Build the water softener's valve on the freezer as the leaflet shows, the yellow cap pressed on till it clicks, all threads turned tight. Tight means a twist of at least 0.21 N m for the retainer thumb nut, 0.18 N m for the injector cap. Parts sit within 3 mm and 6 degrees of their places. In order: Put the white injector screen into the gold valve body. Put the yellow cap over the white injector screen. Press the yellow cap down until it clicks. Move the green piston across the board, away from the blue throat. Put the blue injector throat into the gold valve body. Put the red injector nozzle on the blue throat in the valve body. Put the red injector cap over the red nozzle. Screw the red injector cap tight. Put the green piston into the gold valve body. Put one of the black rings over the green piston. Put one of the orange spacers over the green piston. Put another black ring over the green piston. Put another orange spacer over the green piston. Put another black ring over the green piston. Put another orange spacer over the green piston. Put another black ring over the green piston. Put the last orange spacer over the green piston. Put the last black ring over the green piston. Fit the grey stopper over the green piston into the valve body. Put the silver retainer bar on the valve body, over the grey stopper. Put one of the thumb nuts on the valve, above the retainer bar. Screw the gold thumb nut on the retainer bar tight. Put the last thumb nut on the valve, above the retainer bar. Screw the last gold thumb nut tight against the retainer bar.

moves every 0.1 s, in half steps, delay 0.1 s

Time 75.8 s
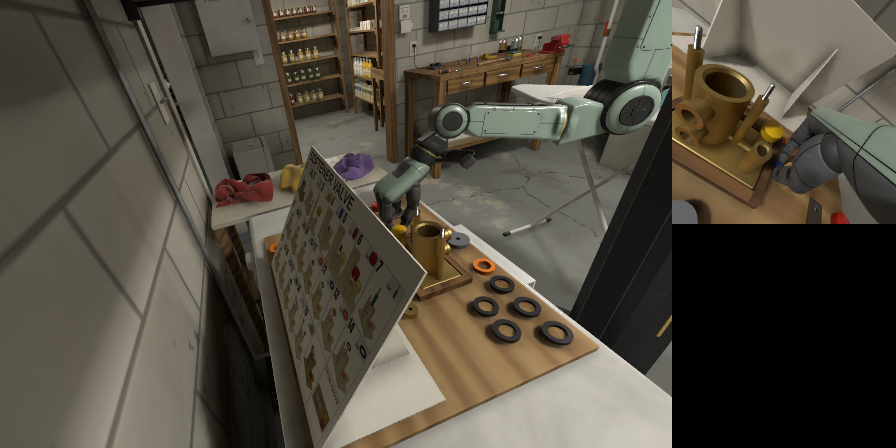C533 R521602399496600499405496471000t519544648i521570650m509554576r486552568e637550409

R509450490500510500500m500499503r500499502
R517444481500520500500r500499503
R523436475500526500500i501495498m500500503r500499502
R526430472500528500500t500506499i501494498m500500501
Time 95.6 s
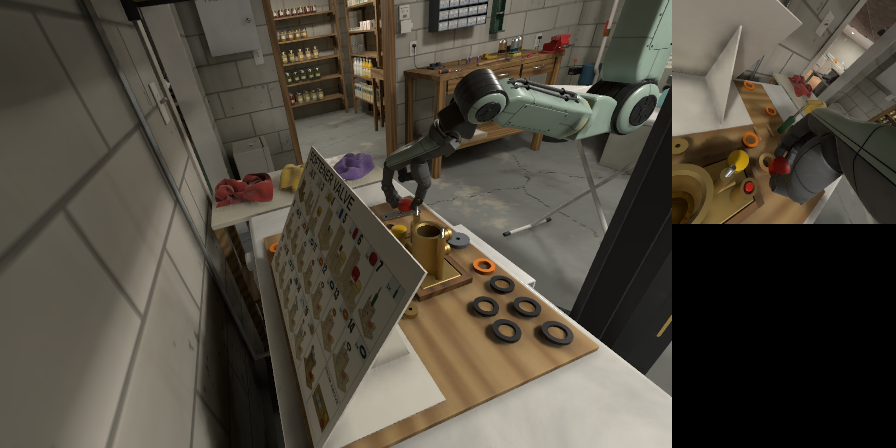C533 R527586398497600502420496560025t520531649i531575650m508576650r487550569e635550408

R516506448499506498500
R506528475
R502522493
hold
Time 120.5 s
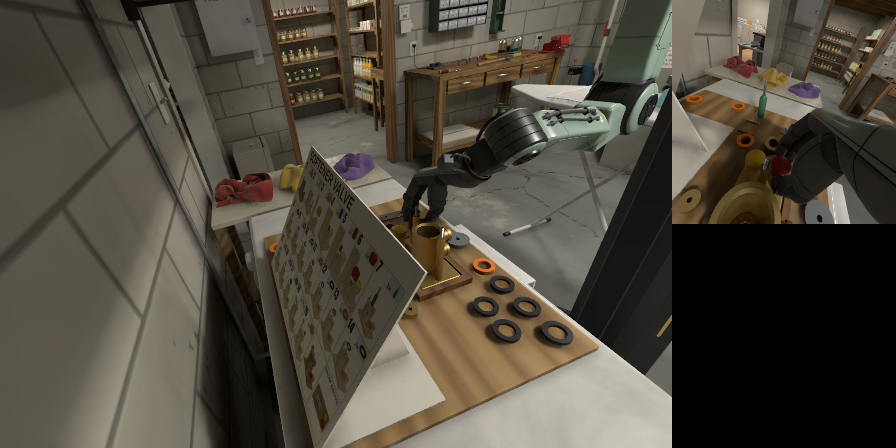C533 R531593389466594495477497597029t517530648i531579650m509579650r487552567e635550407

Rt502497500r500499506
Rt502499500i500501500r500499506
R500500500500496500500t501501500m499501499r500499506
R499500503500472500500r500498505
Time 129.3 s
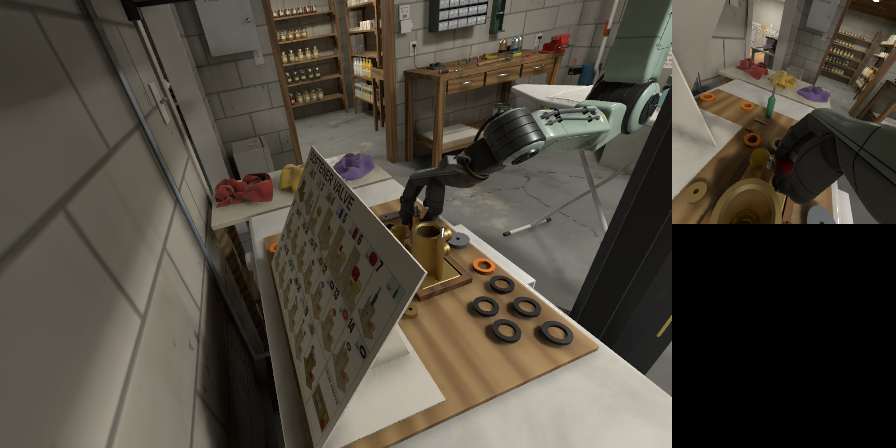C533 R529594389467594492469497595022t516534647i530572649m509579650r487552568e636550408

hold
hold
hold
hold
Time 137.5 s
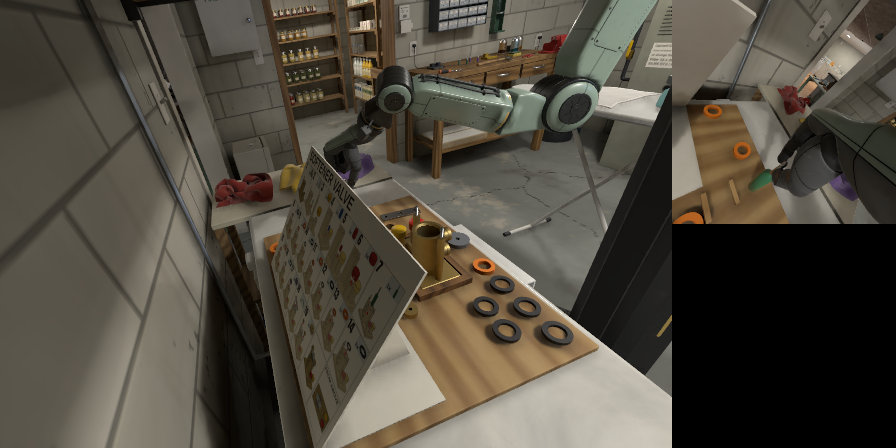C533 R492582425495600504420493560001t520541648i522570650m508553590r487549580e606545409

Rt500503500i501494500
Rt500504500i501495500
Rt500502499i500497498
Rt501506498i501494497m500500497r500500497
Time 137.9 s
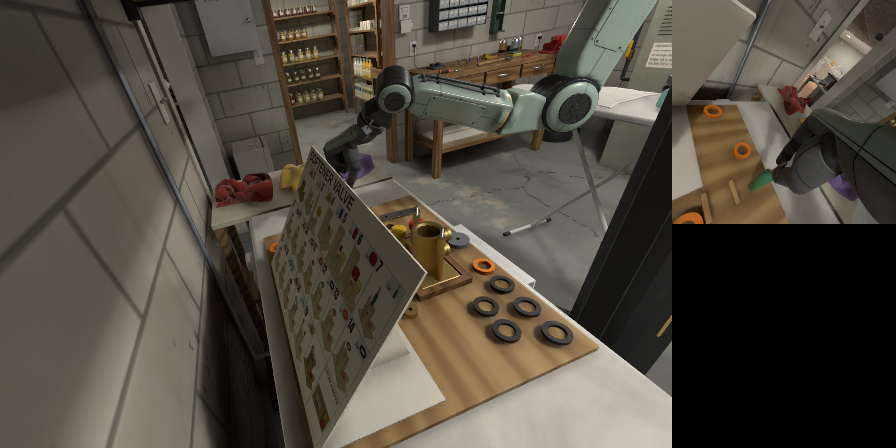C533 R492582425495600504420493560000t519542649i522566651m508553590r487549580e606545409

Rt501510497i502490496m500499496r500500496
R500498500i502491497
R500492500i501490497m500500496r500500497
R500472500m500500496r500500497
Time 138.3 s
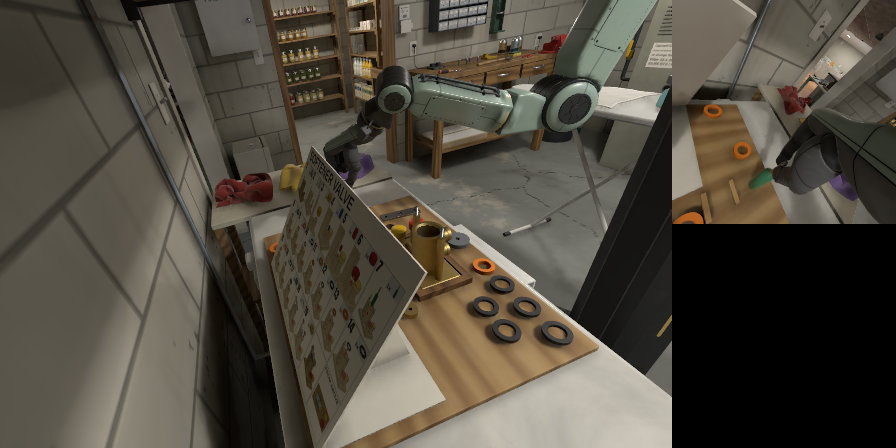C533 R492582425495600504420493560000t519544648i523565650m508552586r487549576e606545409

R502450499m500500496r500500497
R506428492m500500496r500500497
R511418483m500500496r500501497
R516434478500494500500
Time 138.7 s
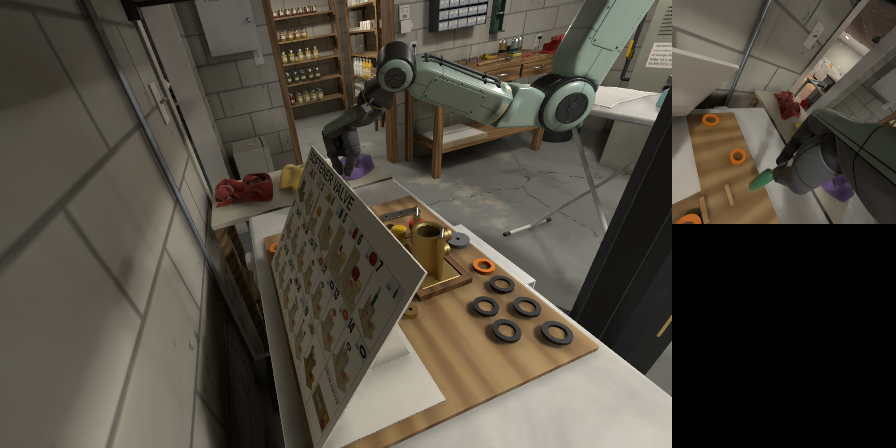C533 R493569424494600504420493560000t519543648i522565650m508552581r487549572e604544409

R518456473500486500500m500500497r500501497
R525468462499476498500
R534472450499470498500m500501498r500501498
R541472441500468500500
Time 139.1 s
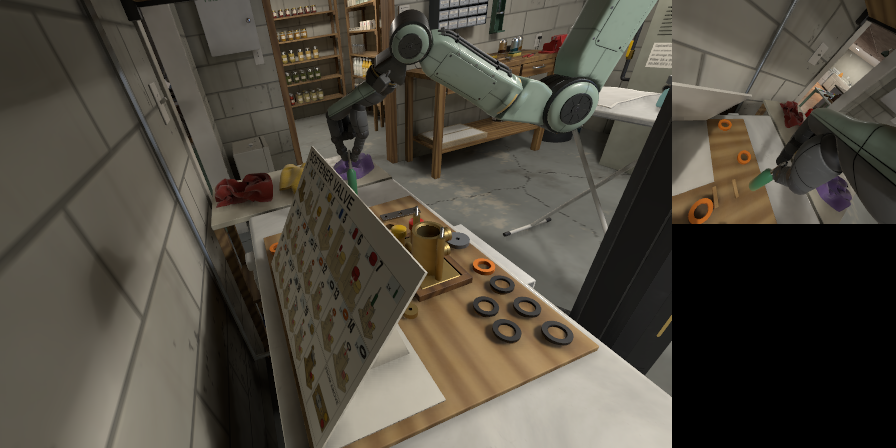C533 R498559417494600503413493548000t519543648i522565650m508552577r487550569e605544408

R547472433500466500500t502509497m500502499r499502499
R549470428499466498500
R549470428497466499500
R547472429497466499500
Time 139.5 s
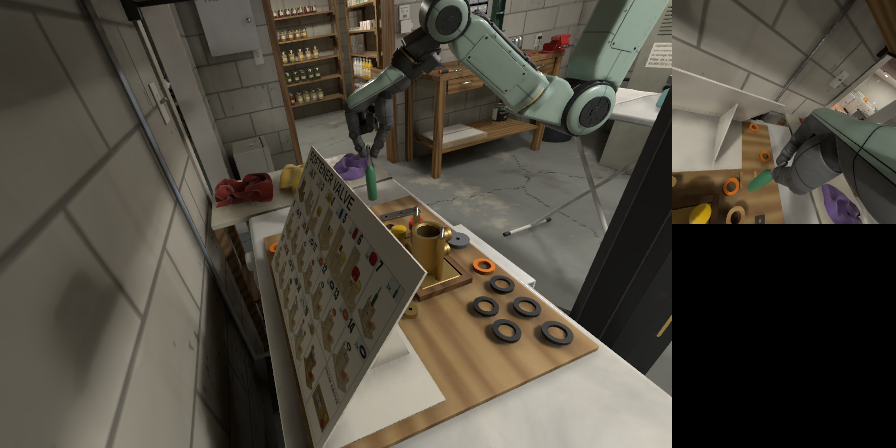C533 R508553402493600502403492524000t520543648i522565650m508554576r486552568e613546406

R548472431499466498500
R548470431499464498500
R547470429497464499500
R546472431497466499500
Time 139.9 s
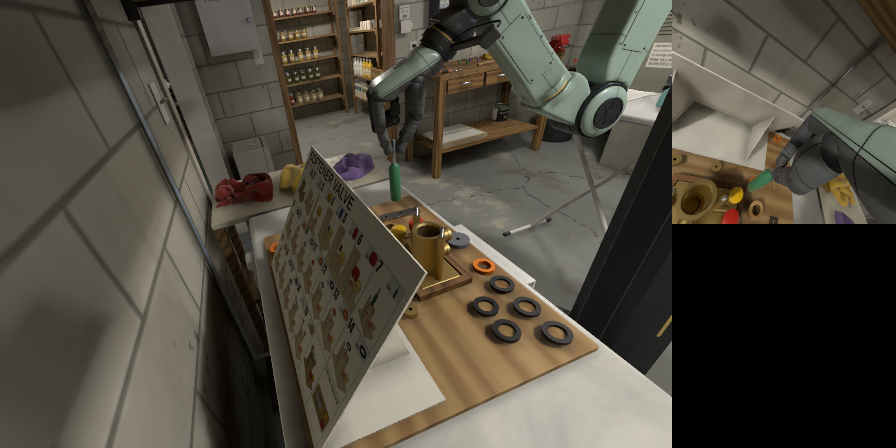C533 R519546386492600500400492497000t520543648i522565650m508554576r486552568e617547405

R542474437499468498500
R532482451499470498500
R523494462497472499500
R519516470497484499500
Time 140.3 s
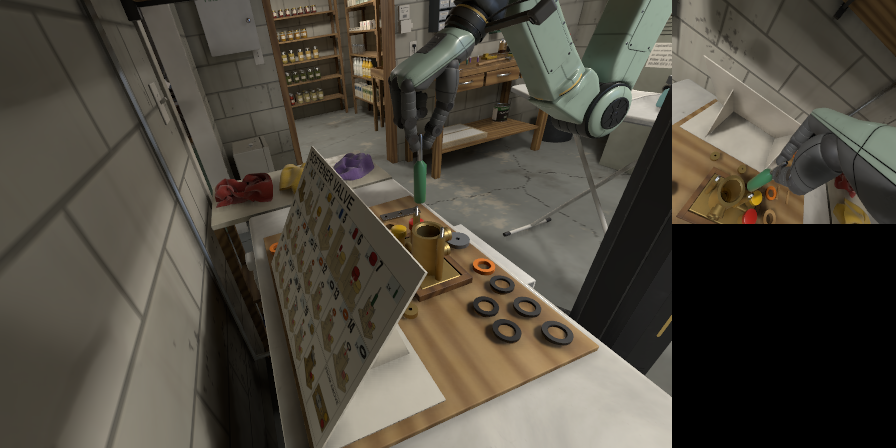C533 R528542373493600499404493474000t520543648i522565650m508554576r486552568e618547403

R519536475
R513546483
R504544492
R499528498
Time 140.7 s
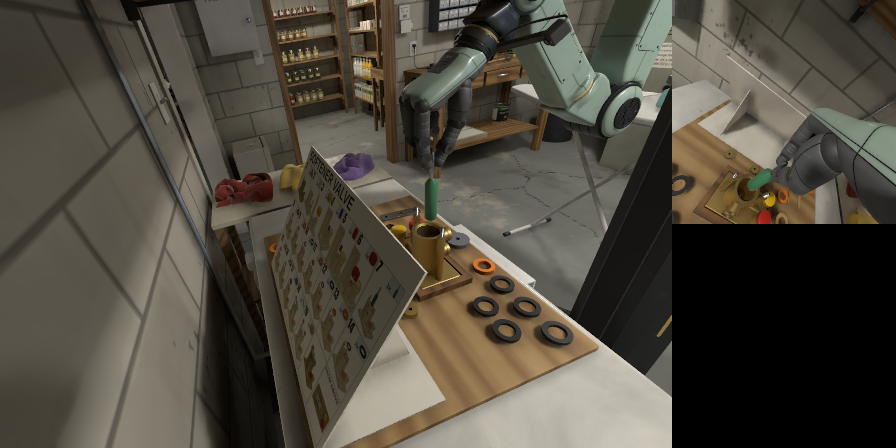C533 R531550369493600498405493469000t520543648i522565650m508554576r486552568e624549405

hold
hold
hold
hold
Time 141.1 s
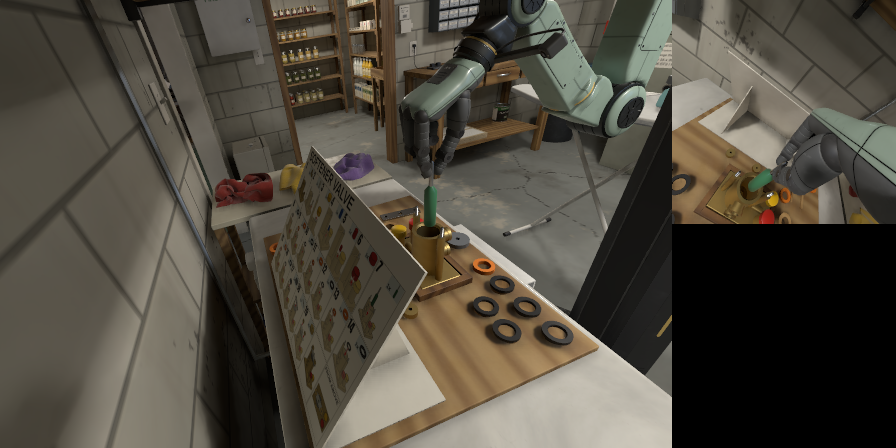C533 R531552369493600498405493470000t520543648i522565650m508554576r486552568e627549405

R500506500
R501518502499498503500
R501536502
R502550499
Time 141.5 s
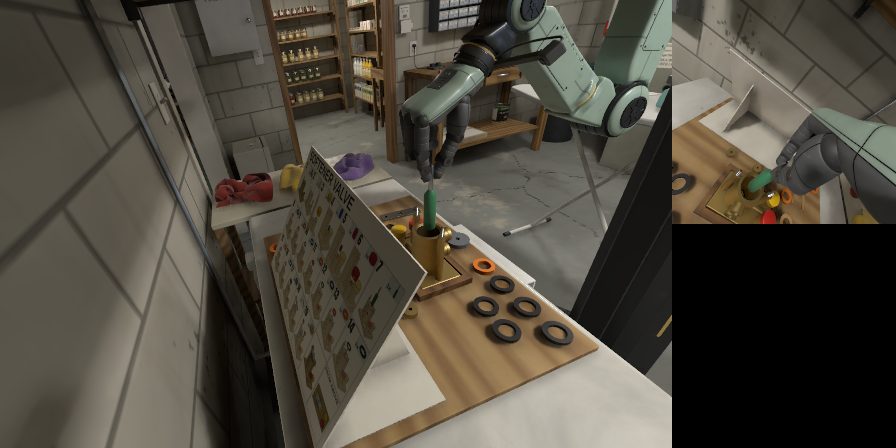C533 R531555369492600497405492469000t520543648i522565650m508554576r486552568e629549406

R500558500
R500562500
R500562500
R502560499
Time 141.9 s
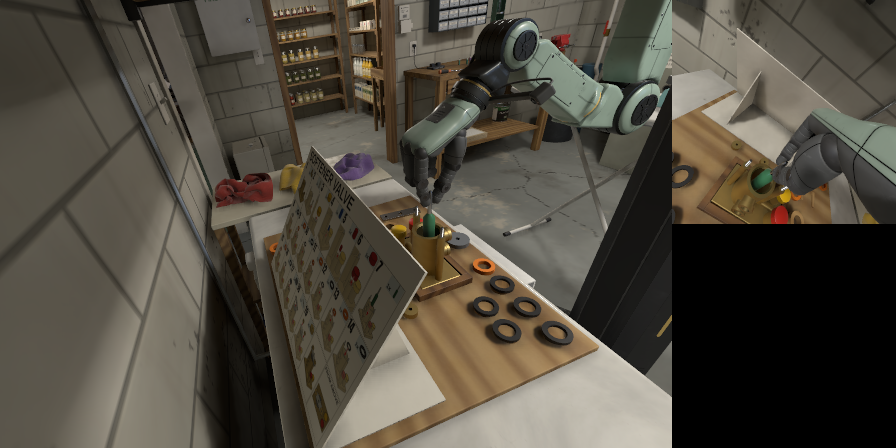C533 R531568369493600497405492469000t520543648i522565650m508554576r486552568e636550408

R503548501
R501534502
R500516500
hold
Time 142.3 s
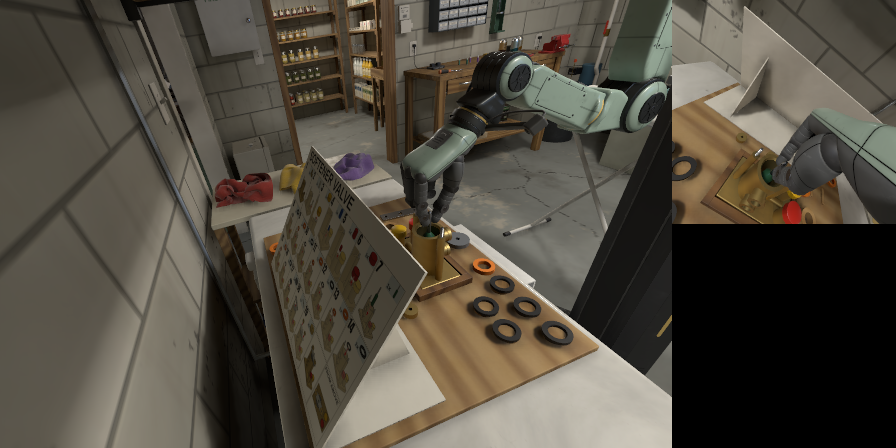C533 R531578369492600497405492469000t520543648i522565650m508554576r486552568e640550410

R500500500
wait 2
Rt501507498i501493497
Rt500502499i500498499
Rt500499500i500501500
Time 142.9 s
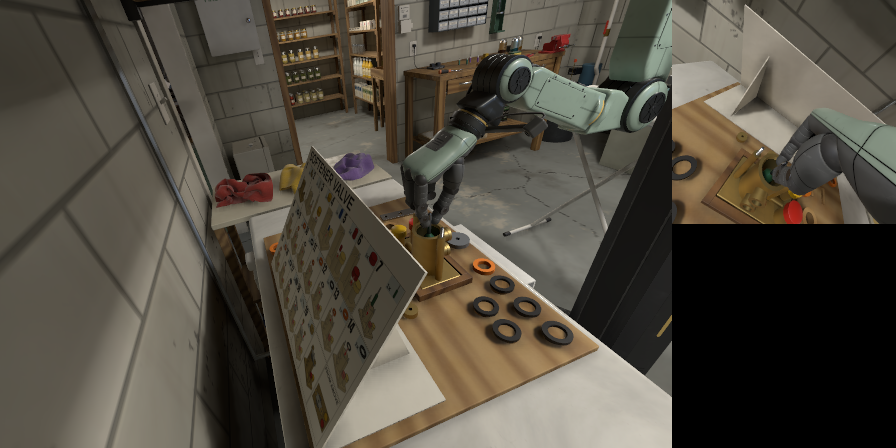C533 R531578369492600497405492469000t520543648i522565650m508554576r486552568e641550410

hold
Rt500499500i500501500
Ri500501500
Rt500497500i499503500
Rt500494500i499508500m500499503r500498503
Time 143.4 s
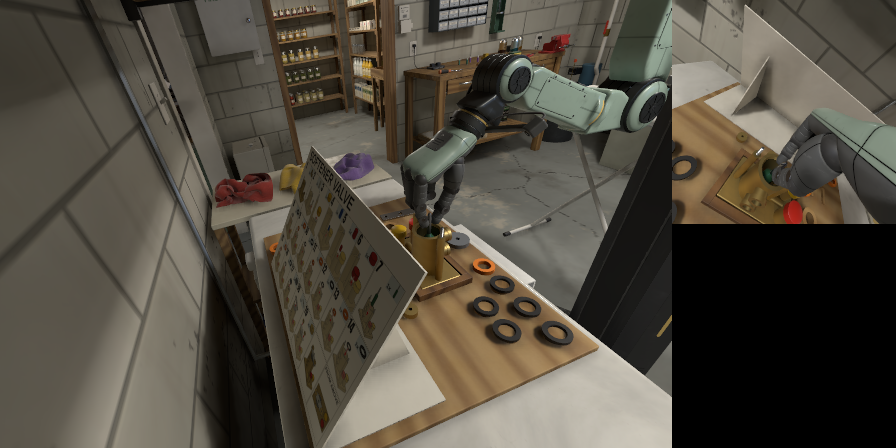C533 R531578369492600497405492469001t519541648i522567650m508554576r486552568e641550410

Rm500499504r501497507
Rt500497500m500498509r501497508
R500496500t500501500m500500506r500499507
R500478500m500502505r500500505
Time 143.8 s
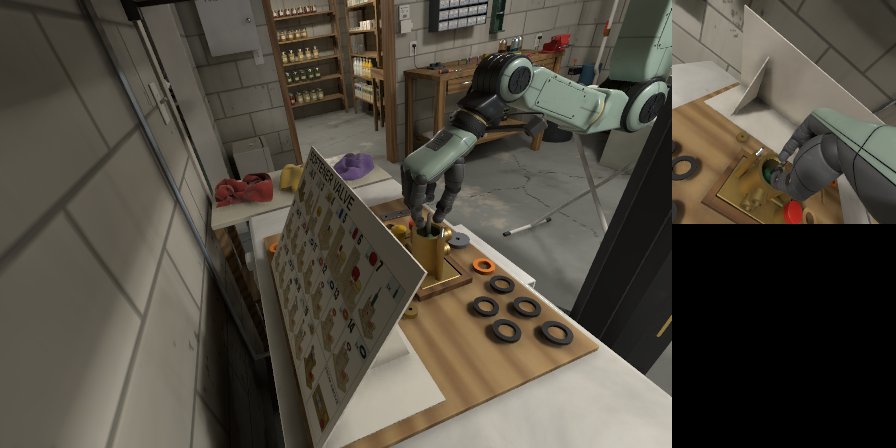C533 R531578369492600497405492469008t519536648i521575650m508552583r487549575e640550410

R500460500m500500503
R500456500m500500503r500500502
R500462500
R500478500m500500502
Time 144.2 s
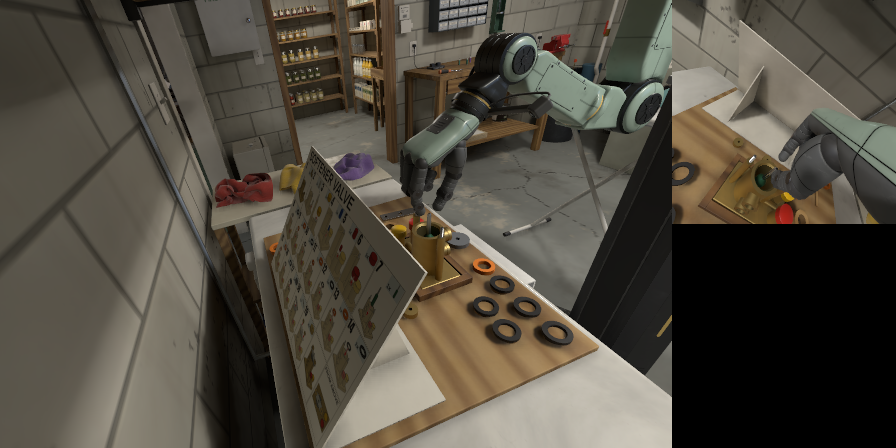C533 R531570369492600497405491469007t519537648i521575650m508553587r486549579e638550409

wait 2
Rm500499501
hold
Rt500495502i500507502m499500506
Rt500480504i501523503m498506527
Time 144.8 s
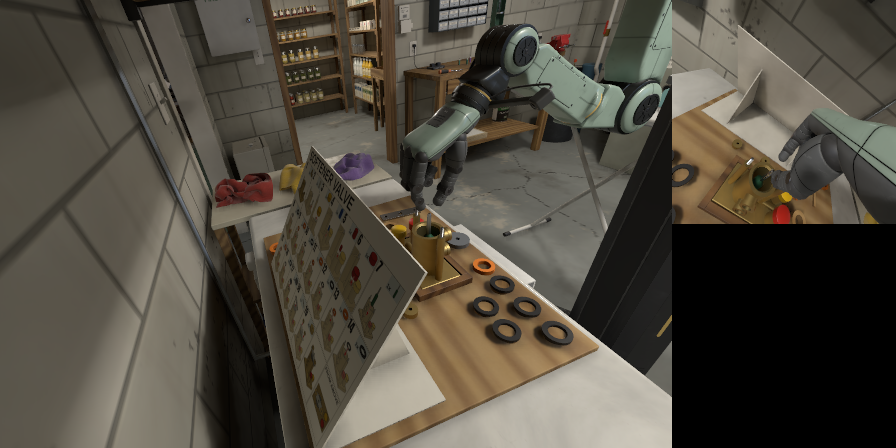C533 R531568369492600497405492469007t519537648i521575650m508552590r486549579e637550409

Rt500464502i504535502m498533551
Rt501460498i508536498m501560551
Rt500468495i506527495m502560531
Ri505515496m501542509
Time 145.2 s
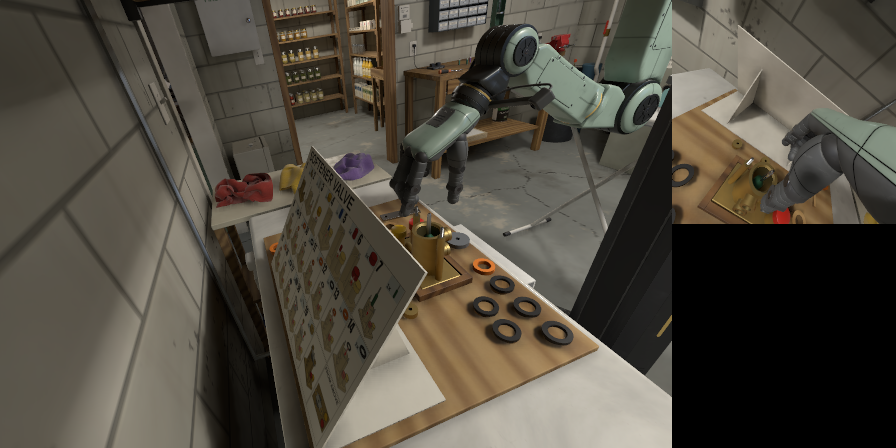C533 R531568369492600497405492469086t520499650i527613652m507595647r486549579e637550409

Ri503511497m501520501
Rm500509500
hold
hold
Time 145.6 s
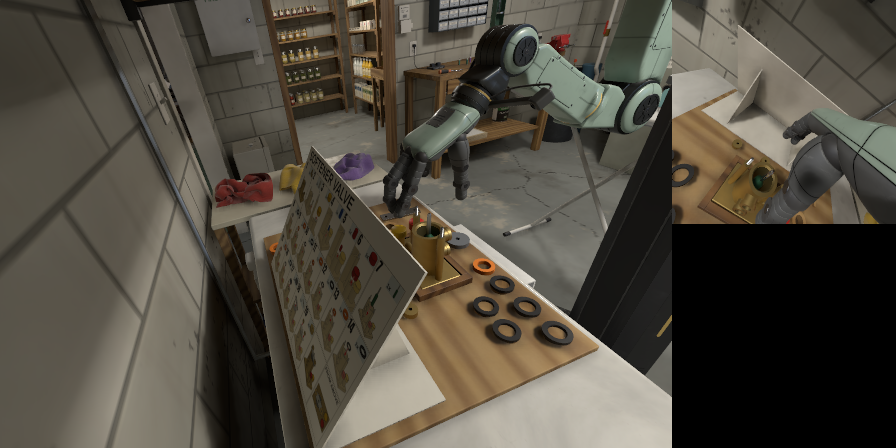C533 R531568369492600497405492469115t519487647i530625649m508625650r486549579e637550409

hold
R511506483t500507502i500498501m500499500
R522512467499498498500t500511502i500495501m500495500
R530516458501496497500t500513501i500492501m500492500
R532518453501496497500t501512500i500491500m500490500
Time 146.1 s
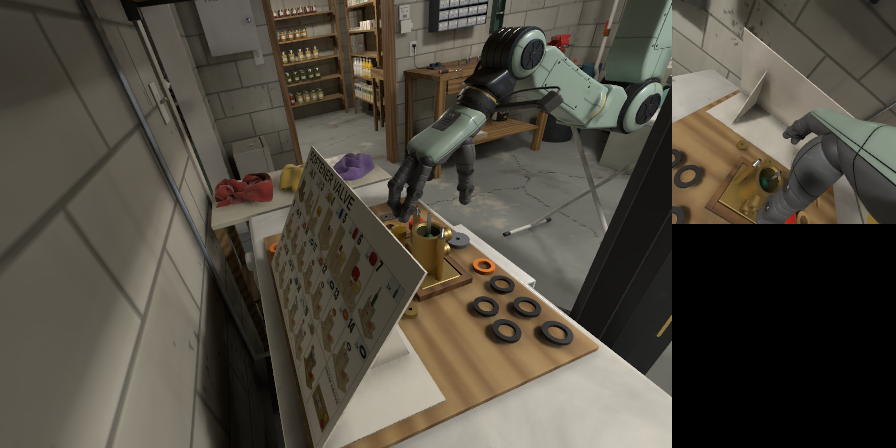C533 R533570365493600497406492468112t519492649i530623650m508624650r486549579e638550409

R534520450501496497500t500509500i500490500m500489500
R532522453501496496500t500509500i500490500m500489500
R531526454501494496500t500510500i500490500m500489500
R529532456501494496500t500511500i500490500m500489500
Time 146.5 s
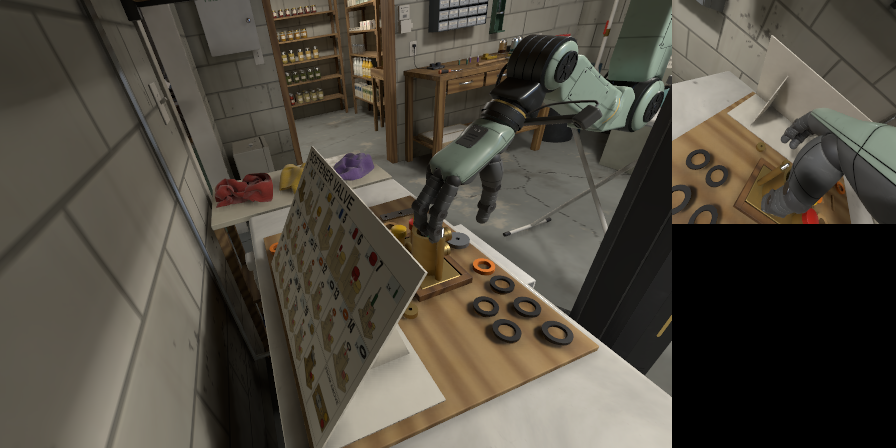C533 R541574354495600498406495465085t519506649i530610650m508610650r486549579e640550410

R529540460501496496500t500510500i500490500m500489500
R524550466499496498500t500509500i500490500m500489500
R519562475t500502500i500490500m500494500
R514568480t500501500i500496500m500495500
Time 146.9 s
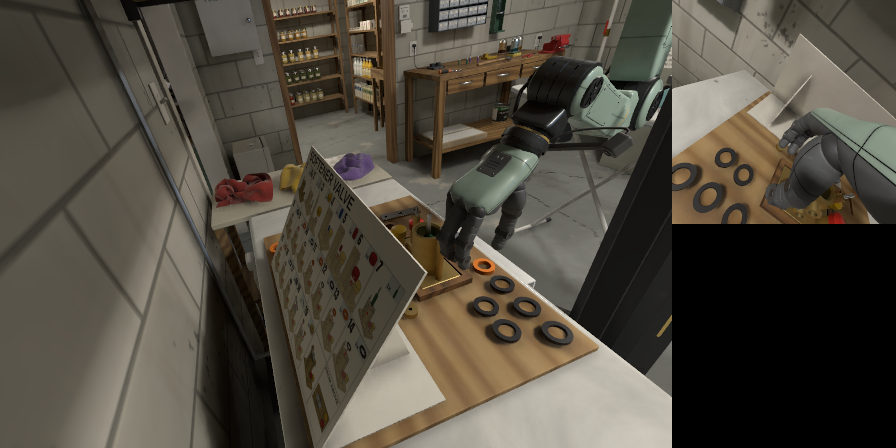C533 R547583346497600499408497462059t519518649i530597650m508597650r486549579e641549412

R507560489t500502500i500496500m500496500
R503546497t500501500m500498500
R500526500t500506499i500495499m500497499r500500498
Rt500502500i500499500m500499500r500500501
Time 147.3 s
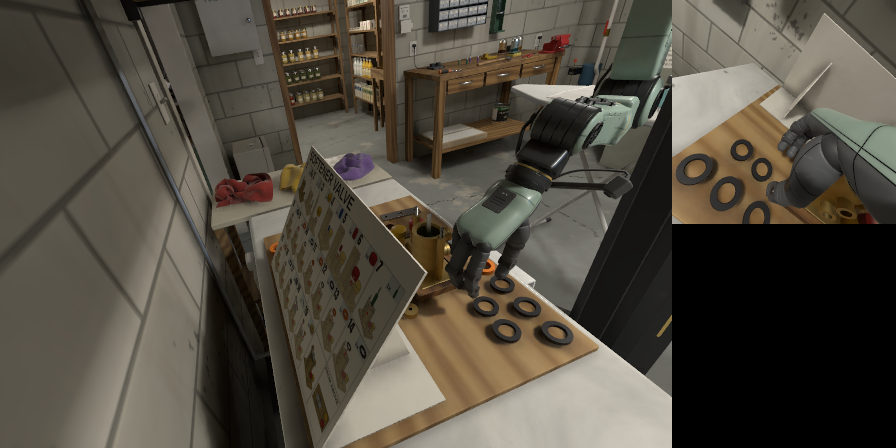C533 R549596343498600499408497461051t519520649i530591650m508591650r486549579e643549413

Rt500501500r500500501
hold
hold
R502512493
